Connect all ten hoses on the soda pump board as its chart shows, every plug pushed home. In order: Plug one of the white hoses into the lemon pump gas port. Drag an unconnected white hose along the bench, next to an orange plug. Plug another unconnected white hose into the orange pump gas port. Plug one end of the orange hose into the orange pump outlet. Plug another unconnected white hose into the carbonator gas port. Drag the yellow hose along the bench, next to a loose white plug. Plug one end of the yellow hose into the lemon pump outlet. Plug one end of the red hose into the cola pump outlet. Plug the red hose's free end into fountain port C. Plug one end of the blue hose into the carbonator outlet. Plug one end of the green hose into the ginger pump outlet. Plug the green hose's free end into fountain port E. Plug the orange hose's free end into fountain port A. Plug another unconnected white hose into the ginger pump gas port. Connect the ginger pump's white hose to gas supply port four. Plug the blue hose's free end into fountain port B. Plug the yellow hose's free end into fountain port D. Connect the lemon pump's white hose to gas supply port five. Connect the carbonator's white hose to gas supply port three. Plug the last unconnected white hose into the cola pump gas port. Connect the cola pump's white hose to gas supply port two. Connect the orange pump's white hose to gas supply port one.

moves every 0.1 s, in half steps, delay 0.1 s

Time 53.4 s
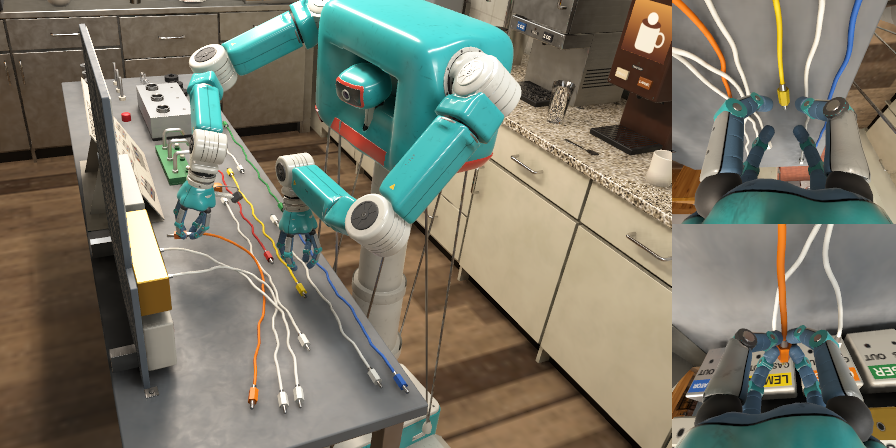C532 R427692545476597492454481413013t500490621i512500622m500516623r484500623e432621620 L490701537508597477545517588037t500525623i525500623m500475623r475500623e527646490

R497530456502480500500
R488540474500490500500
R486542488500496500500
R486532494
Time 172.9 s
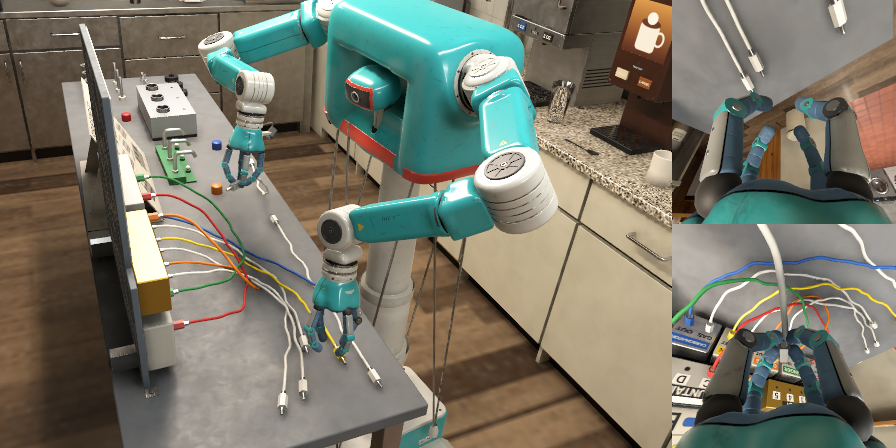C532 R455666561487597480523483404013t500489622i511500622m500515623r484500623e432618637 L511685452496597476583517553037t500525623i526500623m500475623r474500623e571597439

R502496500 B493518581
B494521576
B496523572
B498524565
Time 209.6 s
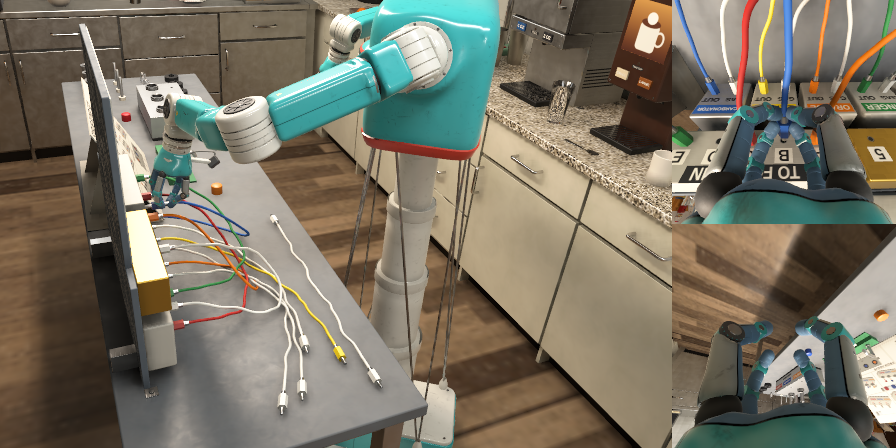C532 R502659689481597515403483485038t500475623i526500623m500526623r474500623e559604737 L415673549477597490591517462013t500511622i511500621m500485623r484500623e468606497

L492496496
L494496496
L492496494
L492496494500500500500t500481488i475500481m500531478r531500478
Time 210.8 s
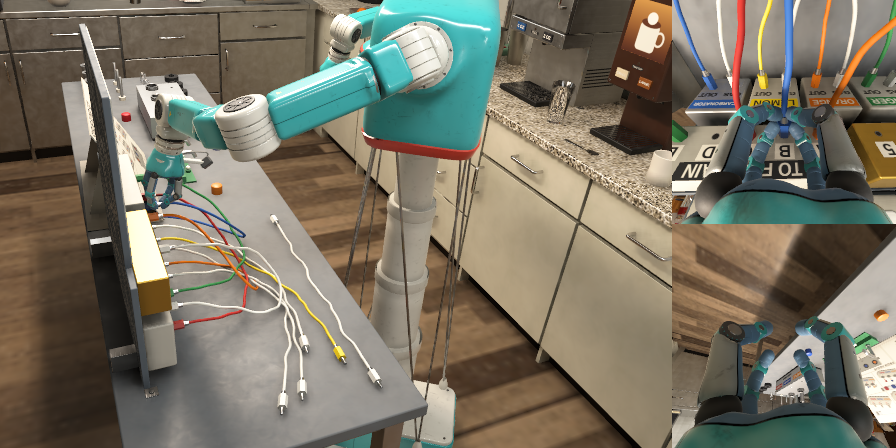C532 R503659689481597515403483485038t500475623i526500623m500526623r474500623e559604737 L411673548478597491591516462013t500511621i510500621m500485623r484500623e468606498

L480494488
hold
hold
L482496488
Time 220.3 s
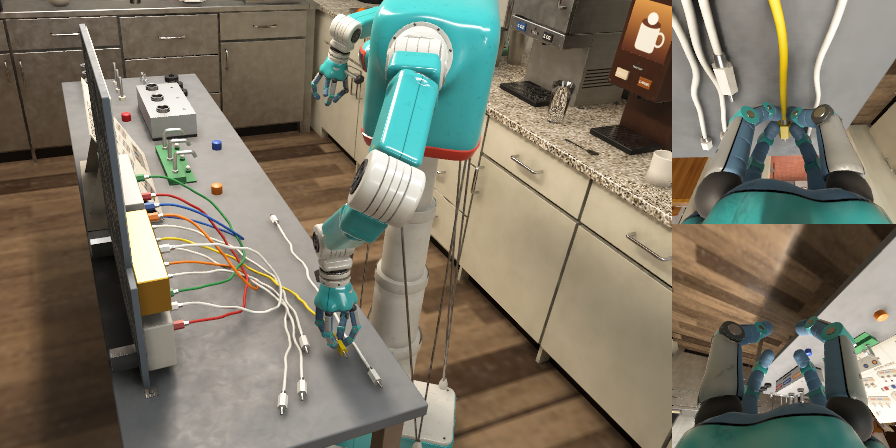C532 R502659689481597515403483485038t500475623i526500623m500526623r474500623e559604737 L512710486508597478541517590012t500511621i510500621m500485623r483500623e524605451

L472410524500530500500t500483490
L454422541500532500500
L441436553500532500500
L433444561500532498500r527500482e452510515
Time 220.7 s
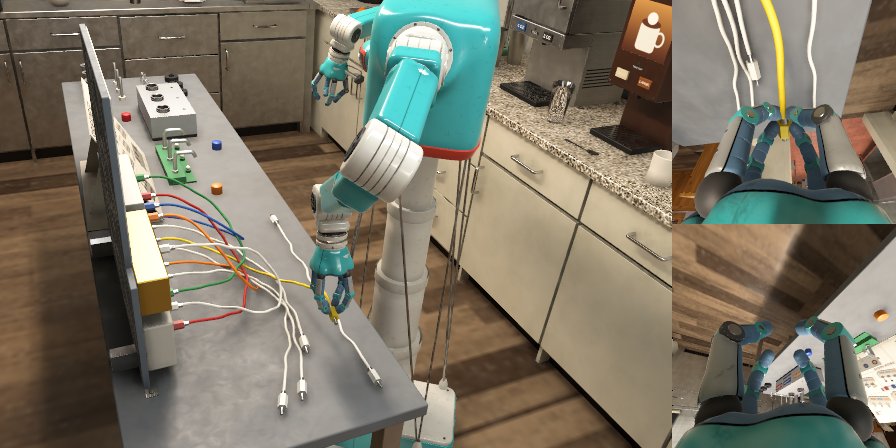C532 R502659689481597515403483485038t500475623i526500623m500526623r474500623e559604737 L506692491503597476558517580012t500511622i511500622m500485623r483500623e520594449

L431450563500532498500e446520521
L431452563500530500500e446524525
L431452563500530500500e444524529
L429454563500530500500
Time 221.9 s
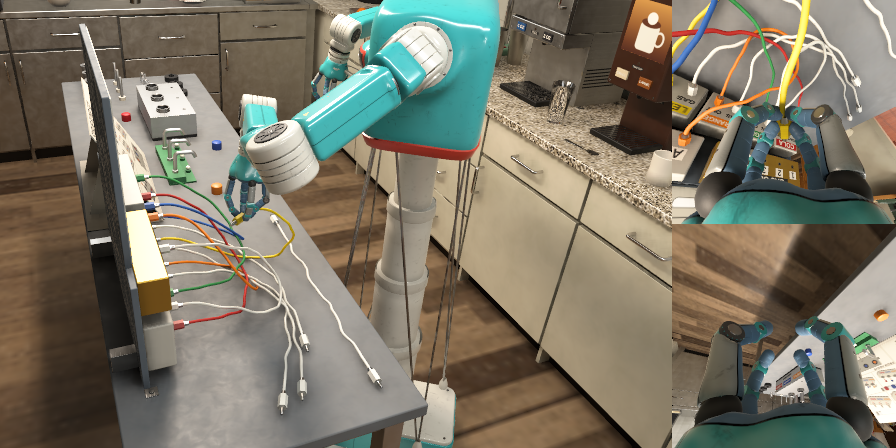C532 R502659689481597515403483485038t500475623i526500623m500526623r474500623e559604737 L459667534488597479596517523012t500511622i510500622m500485623r483500623e483607475

L425488569502530500500
L423488569502530500500
L423488569500532500500
L425490569500530500500t500482489i475500482m500529480r529500481
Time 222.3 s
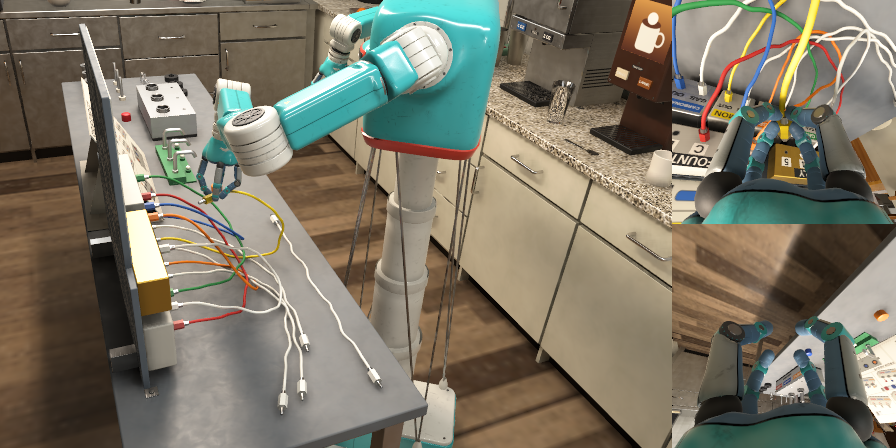C532 R502659689481597515403483485038t500475623i526500623m500526623r474500623e559604737 L441665549483597483599517500012t500511622i510500622m500485623r483500623e472606489

L423488571502530502500t500479486i472500478m500532476r532500477
L423488569502530502500t500482489i475500482m500529480r529500481
L427492565500530502500t500480486i472500478m500532476r532500477
L433504551500526500500t500477484i470500475m500535473r534500474
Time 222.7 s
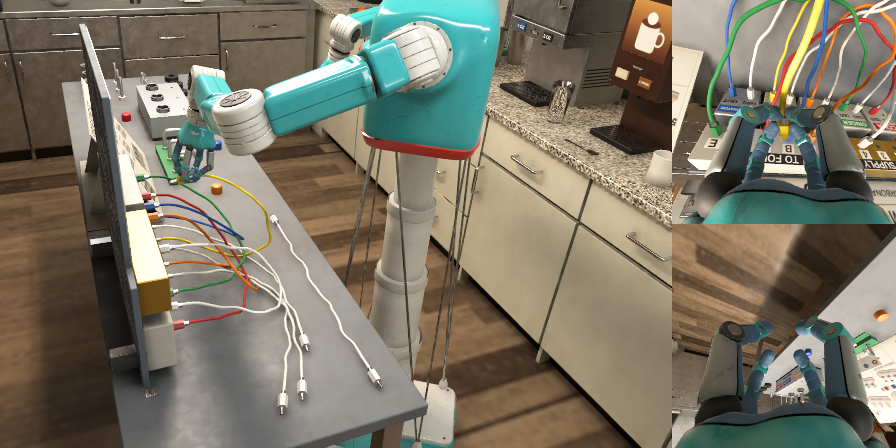C532 R502659689481597515403483485038t500475623i526500623m500526623r474500623e559604737 L422663566480597488595517475012t500511622i510500622m500485623r483500623e464604509

L440520537500520500500t500476483i468500473m500536471r536500472
L454534515500512502500
L470542498i469500473
L482538492
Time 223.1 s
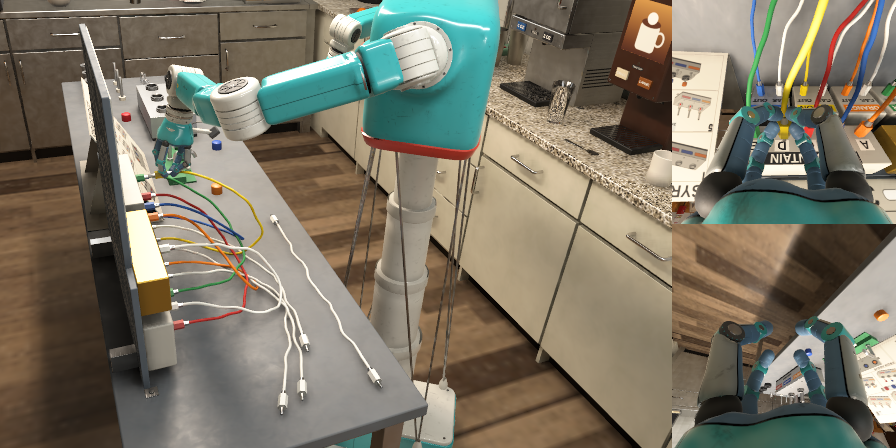C532 R502659689481597515403483485038t500475623i526500623m500526623r474500623e559604737 L411667573478597490591517463012t500511622i510500621m500485623r484500623e463605518

L488528492t500481488i475500481m500530479r529500480
L494512496t500483490i477500484m500528482r527500483
L500502498
hold
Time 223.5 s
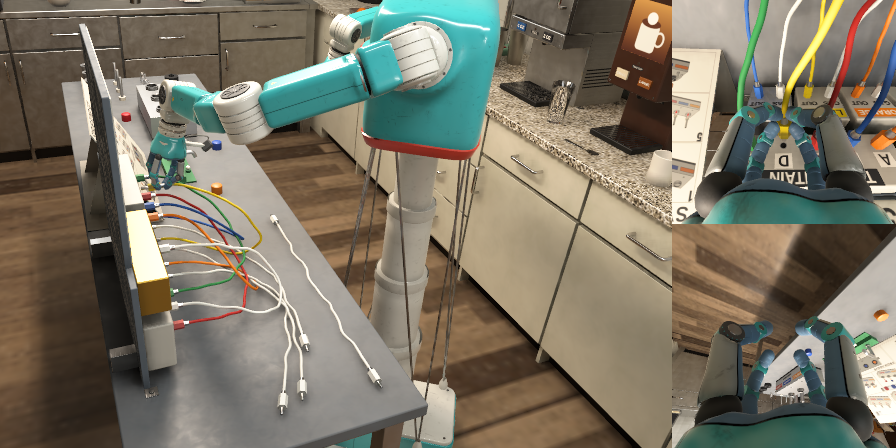C532 R502659689481597515403483485038t500475623i526500623m500526623r474500623e559604737 L408674572478597490591517463012t500511622i510500622m500485623r484500623e463608521

hold
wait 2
L502496500
hold
hold
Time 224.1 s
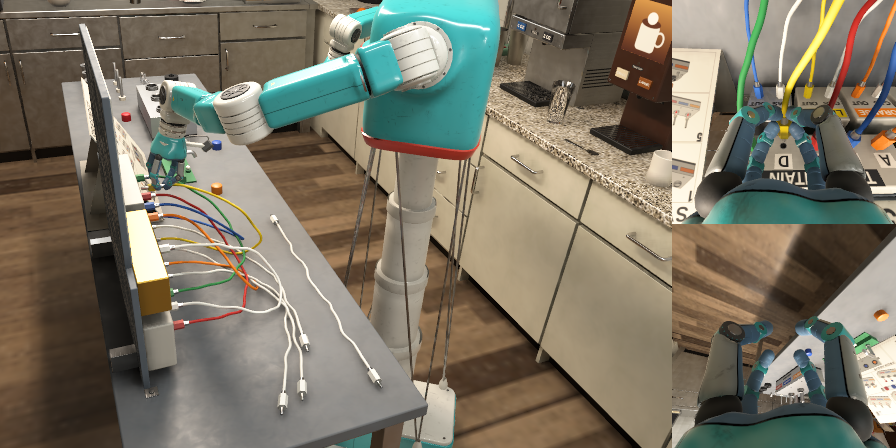C532 R502659689481597515403483485038t500475623i526500623m500526623r474500623e559604737 L408674572478597490591517463013t500511622i510500622m500485623r484500623e463608521

L498492498502500498500
L492490496
L490492496
L490494496
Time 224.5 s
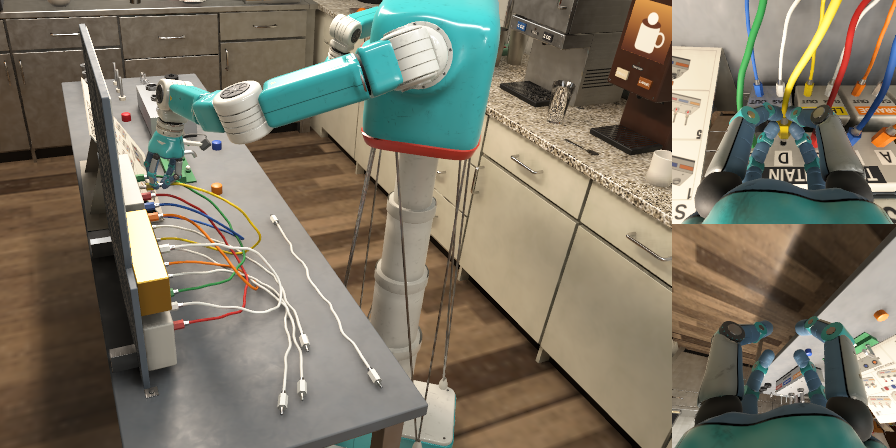C532 R502659689481597515403483485038t500475623i526500623m500526623r474500623e559604737 L406673571479597491591517463013t500511622i510500622m500485623r484500623e463608521

L492496496
L494496496
L494498496
L492498496
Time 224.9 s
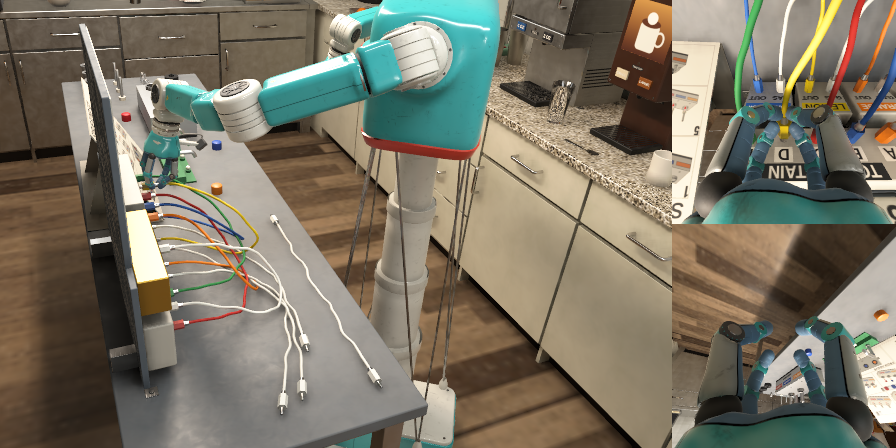C532 R502659689481597515403483485038t500475623i526500623m500526623r474500623e559604737 L404673570479597491591517463013t500511622i510500622m500485623r484500623e463607521

L492496494t500482488i475500481m500530479r529500480
L492496494t500479486i472500478m500533476r532500477
L492496494t500477483i470500474m500535472r534500473
Lt500476482i468500472m500536470r536500471
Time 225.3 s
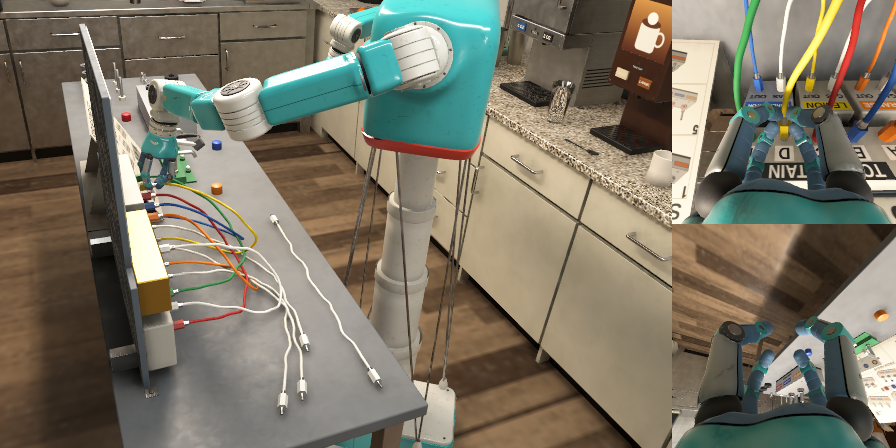C532 R503659689481597515403483485038t500475623i526500623m500526623r474500623e559604737 L403673570479597491591516463012t500511622i510500622m500485623r484500623e463607522

hold
Li469500473r535500472
hold
L490496492
L484496490
L482496488
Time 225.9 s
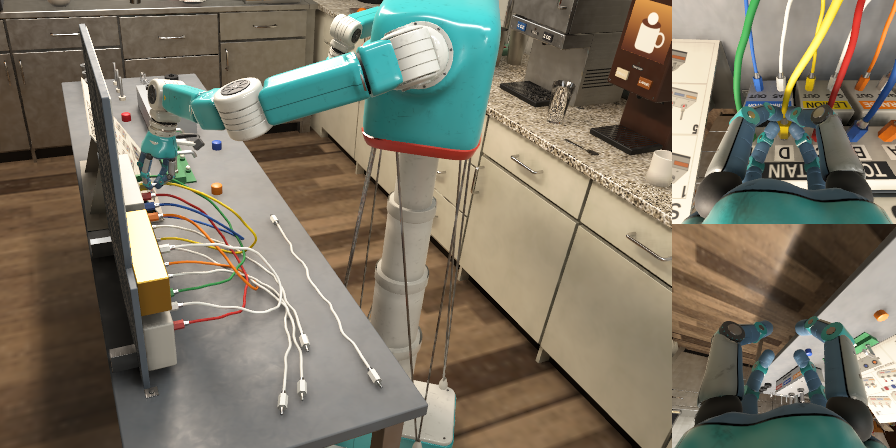C532 R503659689481597515403483485038t500475623i526500623m500526623r474500623e559604737 L403673570479597491591516463012t500511622i510500621m500485623r484500623e463607523

L482494486
L480494488
L480494488
hold
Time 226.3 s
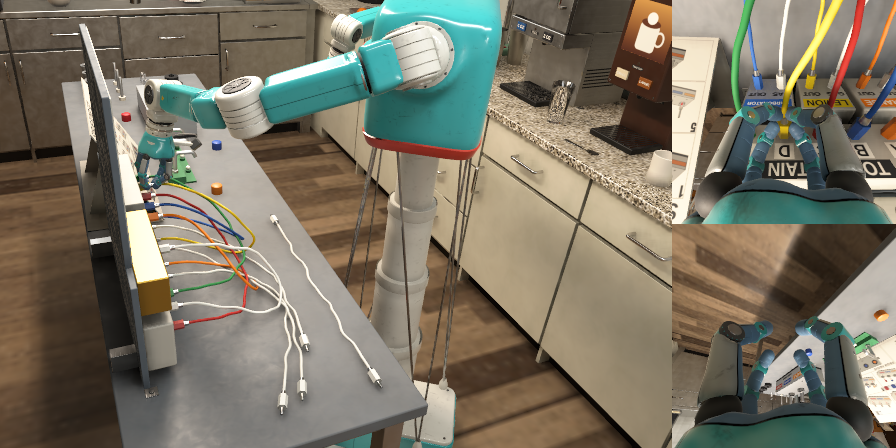C532 R503659689481597515403483485038t500475623i526500623m500526623r474500623e559604737 L402673570480598492591516463012t500511622i510500621m500485623r484500623e463607524

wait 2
L482496486
L482496484
L480494486
L480492488
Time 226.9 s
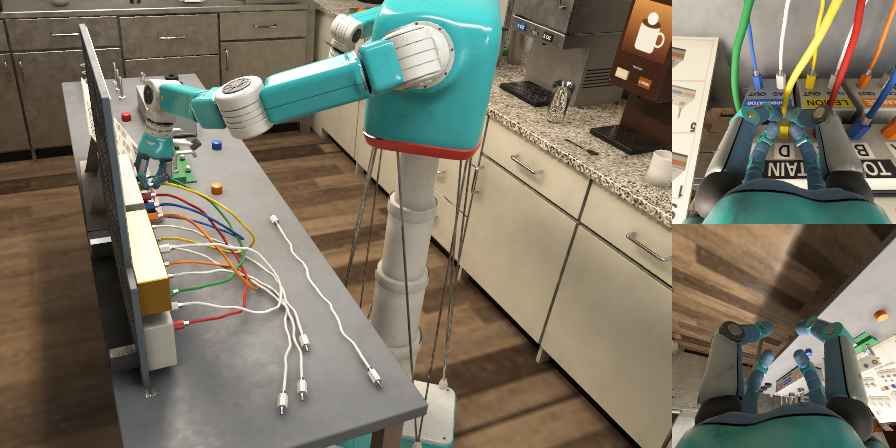C532 R503659689481597515403483485038t500475623i526500623m500526623r474500623e559604737 L402673569480598492591515463012t500511622i510500621m500485623r484500623e463607524

L480494490
L478496490
L480498490
L488498490
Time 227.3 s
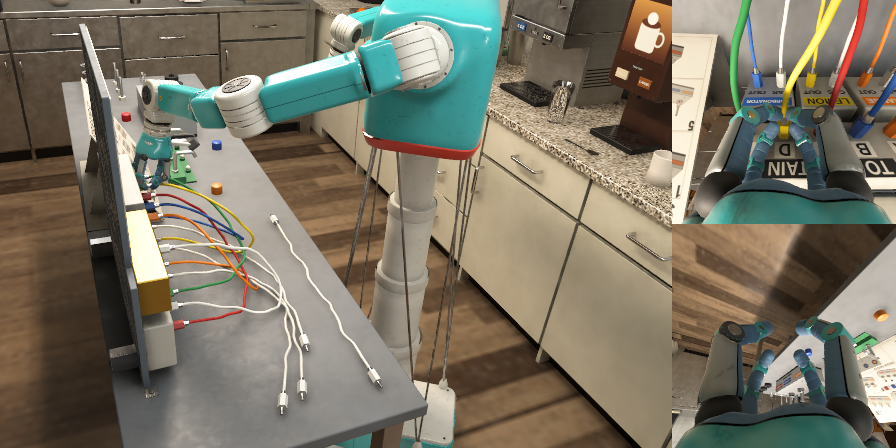C532 R503659689481597515403483485038t500475623i526500623m500526623r474500623e559604737 L401673569480598491592515463012t500511622i510500621m500485623r484500623e463607525

L488496488
L488494486
L488492488
L488490490
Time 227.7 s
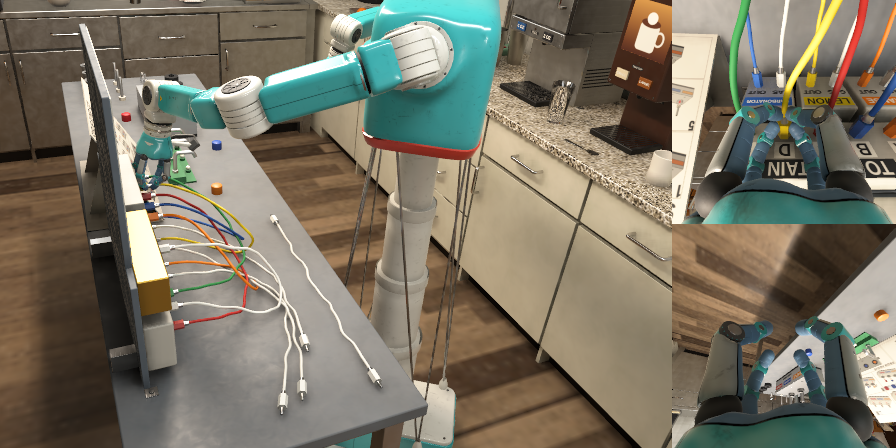C532 R503659689481597515403483485038t500475623i526500623m500526623r474500623e559604737 L401673569480598492591516463012t500511622i510500621m500485623r484500623e463607524

L488492490
L488494490
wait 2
L494494494t500477483m500536471
L500494496t500485490i478500483m500527481r527500482e496492492
Lt500501498i498500496m500507494r508500494
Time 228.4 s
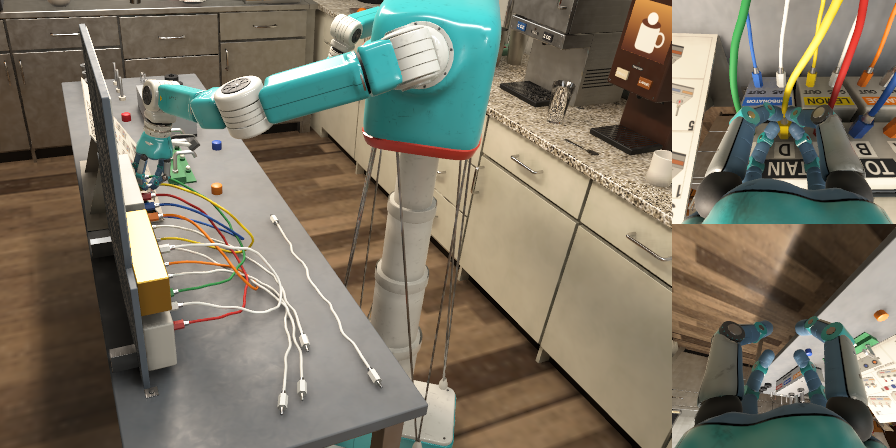C532 R503659689481597515403483485038t500475623i526500623m500526623r474500623e559604737 L401673569479597491591516463012t500511622i510500621m500485623r484500623e463607524

L500494496t500513501i513500501m500492500r493500500
Lt500515502i516500502m500489501r491500501
L504492498t500514502i515500502m500489501r490500501
L510482504t500505501i507500502r494500501
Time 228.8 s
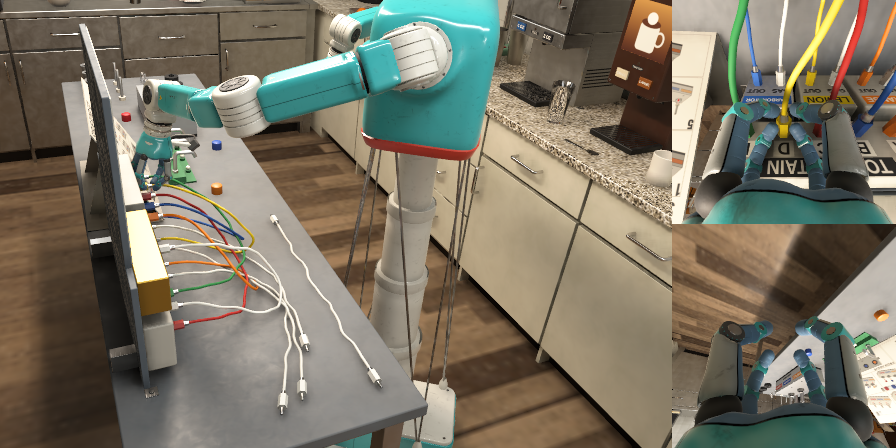C532 R502659689481597515403483485038t500475623i526500623m500526623r474500623e559604737 L401673569479597491591517463028t500521622i519500622m500480623r480500622e462606523

L518466506i502500500m500497500r498500500
L532450506500498500500t500498500m500501500
L548444495500494500500i499500500
L560462465500486500500
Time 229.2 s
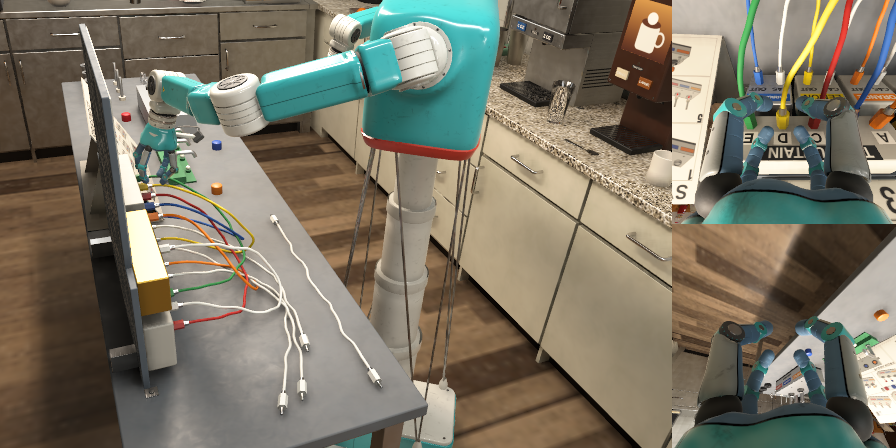C532 R502659689481597515403483485038t500475623i526500623m500526623r474500623e559604737 L404666570478597491592517464039t500526623i525500623m500473623r474500623e462603519

L565486437500480500500
L567500423500478498500
L567504419500476498500
L567504419500474500500e535496416
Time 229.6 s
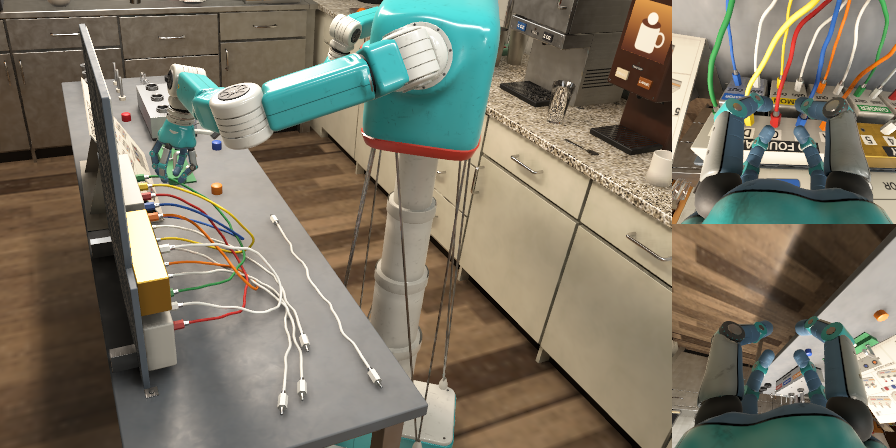C532 R502659689481597515403483485038t500475623i526500623m500526623r474500623e559604737 L418662558480597488596517476037t500525623i525500623m500475623r474500623e465603502

L567502419500476500500
L567502419498476498500
L567504419498476498500
L567504419500476500500
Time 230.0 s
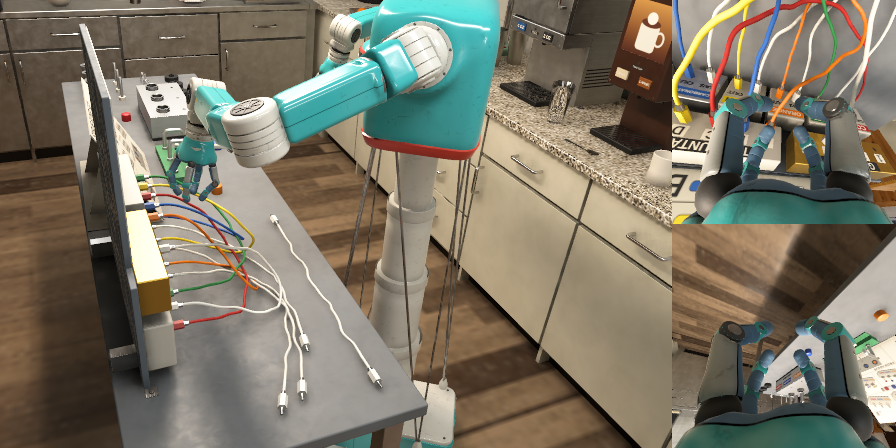C532 R502659689481597515403483485038t500475623i526500623m500526623r474500623e559604737 L432663540482597485598517494037t500525623i525500623m500475623r474500623e474602484

L565502421500476500500
L565504421500476500500
L565506421500476500500
L565508419500476500500
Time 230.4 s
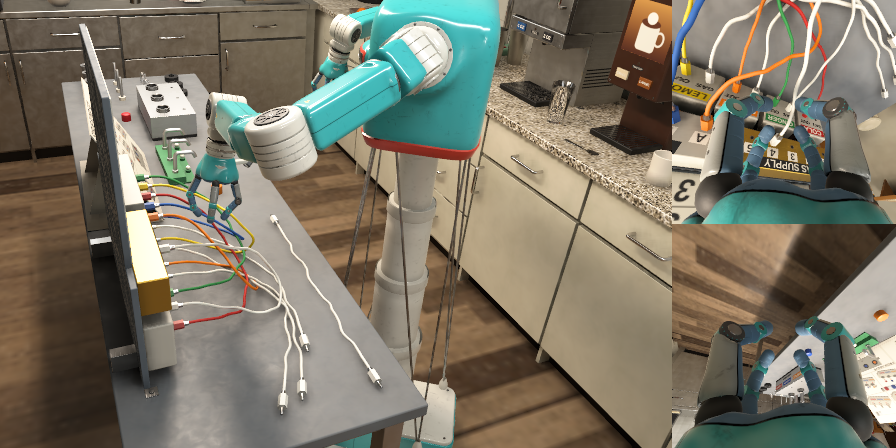C532 R502659689481597515403483485038t500475623i526500623m500526623r474500623e559604737 L446665523485597482598517512037t500525623i525500623m500475623r474500623e486598469

L565514421500476500500
L565522421498476498500
L563530425498476498500
L559538427500476500500
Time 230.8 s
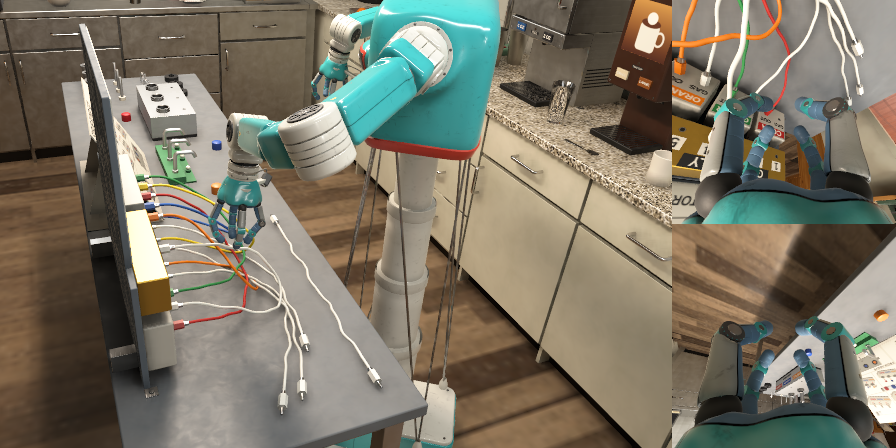C532 R502659689481597515403483485038t500475623i526500623m500526623r474500623e559604737 L460669505489597479594517529037t500525623i525500623m500475623r474500623e499591457

L557544427500476500500
L557548429500476500500
L557552431500476500500
L555552431500476500500e528488490
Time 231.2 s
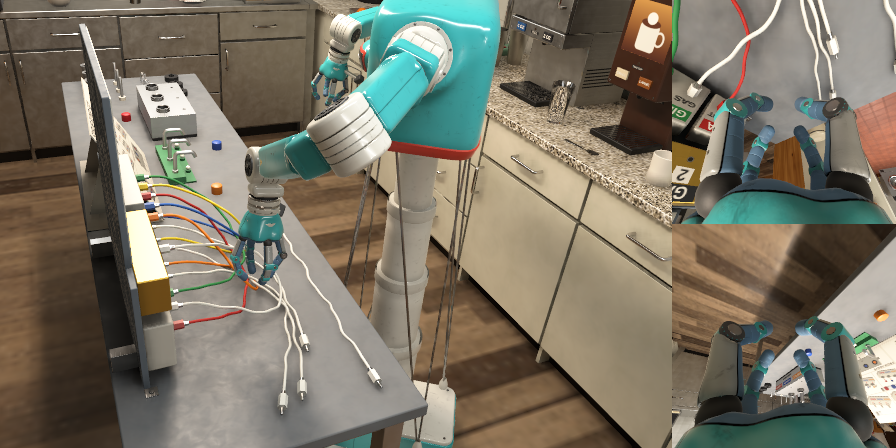C532 R502659689481597515403483485038t500475623i526500623m500526623r474500623e559604737 L473679489493597477587517546037t500525623i525500623m500475623r474500623e510586452

L557552431498476500500e524492492
L557550431498476500500
L555550433500478500500
L551546437500480502500
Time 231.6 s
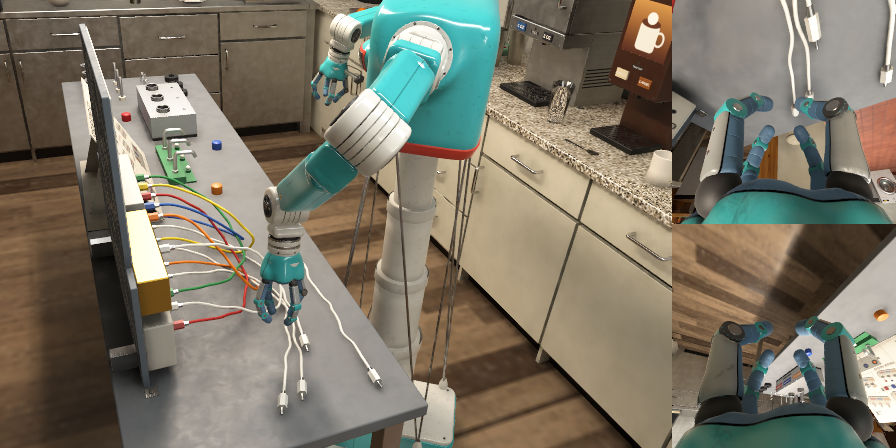C532 R502659689481597515403483485038t500475623i526500623m500526623r474500623e559604737 L486692473498597476576517563037t500525623i525500623m500475623r474500623e517584449

L545540445500480502500
L534530460500486500500
L522520474500490500500
L512508488
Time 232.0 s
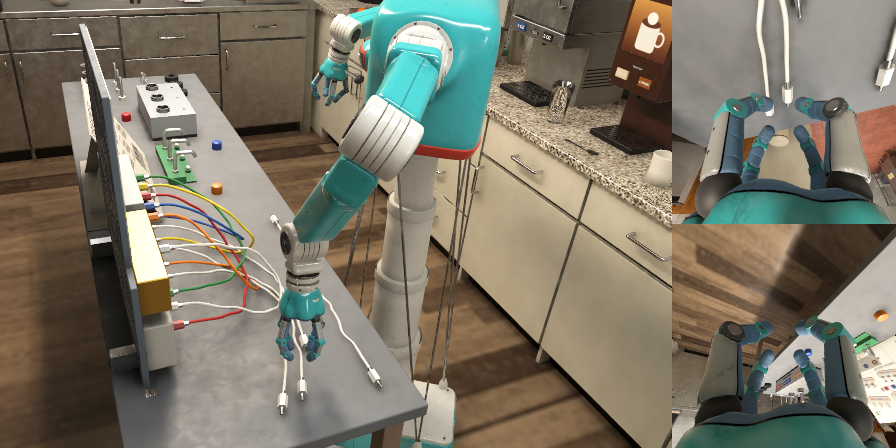C532 R503659689481597515403483485038t500475623i526500623m500526623r474500623e559604737 L494700463501597476568517571037t500525623i525500623m500475623r474500623e520586448

L504500496
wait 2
L500498500
hold
L500500500
hold
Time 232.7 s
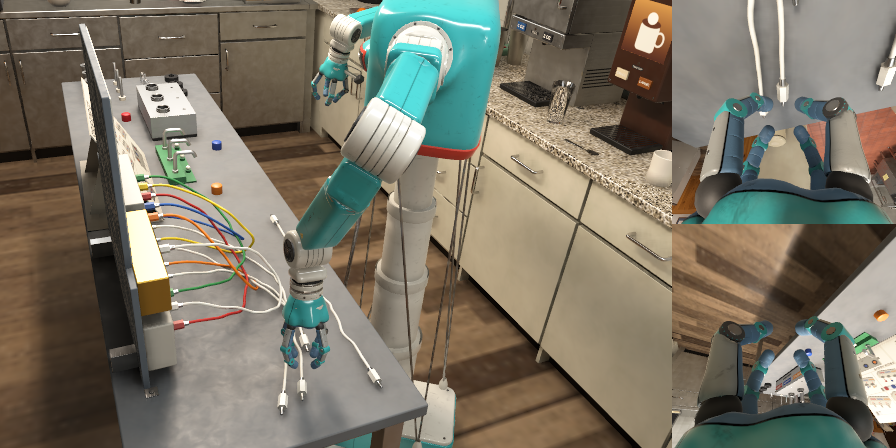C532 R502659689481597515403483485038t500475623i526500623m500526623r474500623e559604737 L496701461501597476566517573037t500525623i525500623m500475623r474500623e521586448

hold
hold
L498512502
L498528502
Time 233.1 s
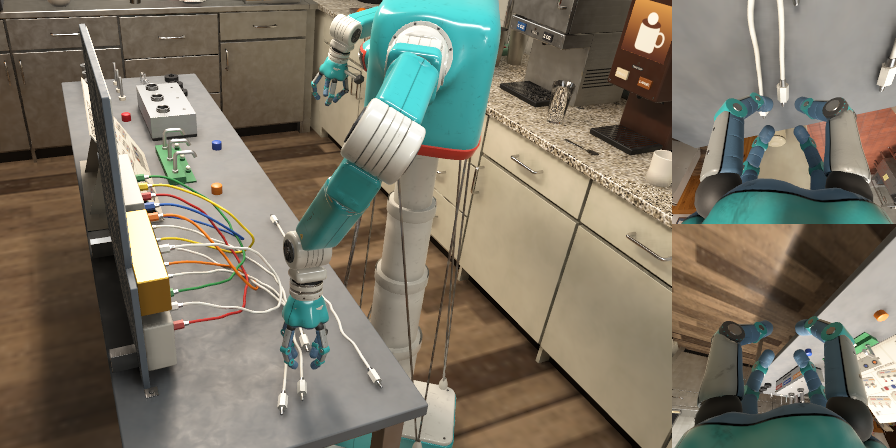C532 R502659689481597515403483485038t500475623i526500623m500526623r474500623e559604737 L496702461501597476566517573037t500525623i525500623m500475623r474500623e521586448

L500542502
L500548502500498500500
L500544502
L500534502
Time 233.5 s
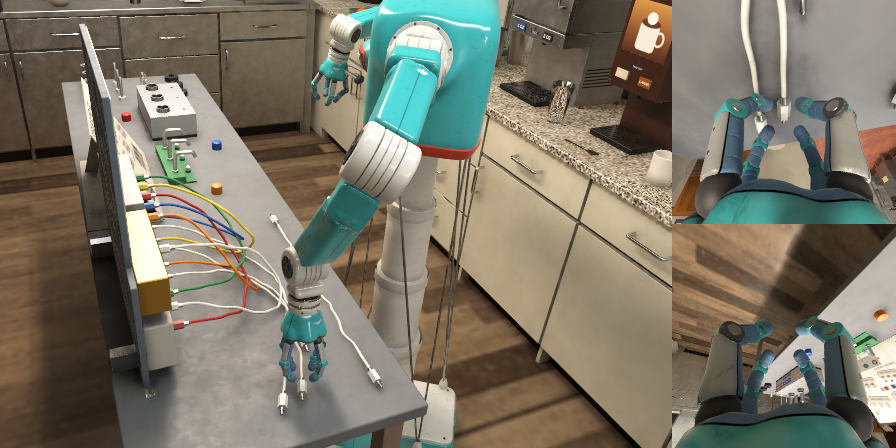C532 R502659689481597515403483485038t500475623i526500623m500526623r474500623e559604737 L495712462501597476566517574037t500525623i525500623m500475623r474500623e521595449

L500526500
L502520500
L502510500
Lt500497501i497500501m500504500r504500500
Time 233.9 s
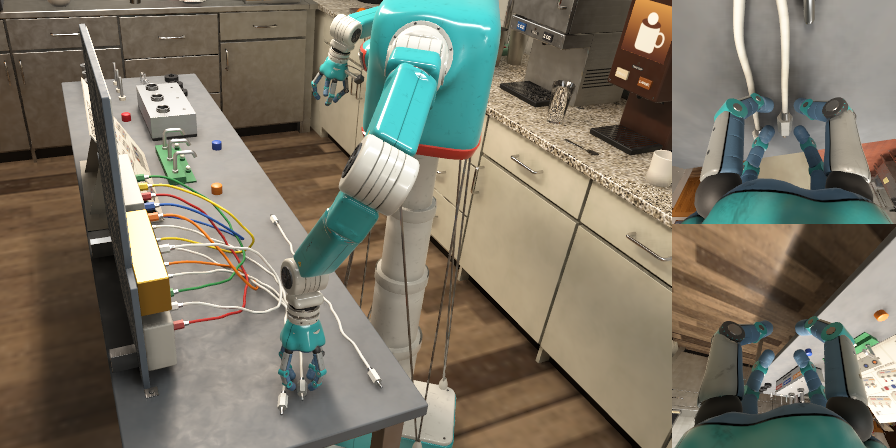C532 R503659690481597515403483485038t500475623i526500623m500526623r474500623e559604737 L495716462501597476566517573035t500523622i524500622m500475623r474500623e521601451

Lt500497501i496500501m500505500r505500500
Lt500497501m500505500r505500500
Lt500497501i496500501m500505500r505500500
Lt500497501i496500501m500505500r505500500
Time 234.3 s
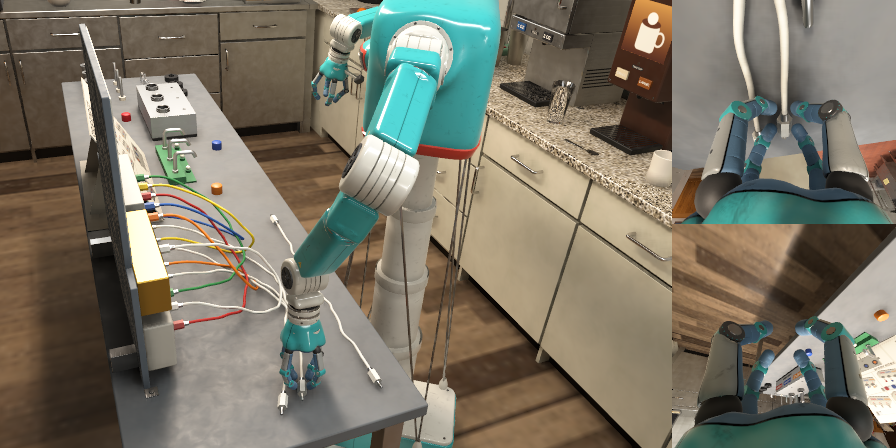C532 R503659689481597515403483485038t500475623i526500623m500526623r474500623e559604737 L495716462501597477566517573026t500519622i519500623m500479623r479500623e521601451

Lt500497501i496500501m500505500r505500500
Lt500496501i496500501m500505500r505500500
Lt500496501i496500501m500501500r501500500
Lt500501500i499500500m500503499r503500499
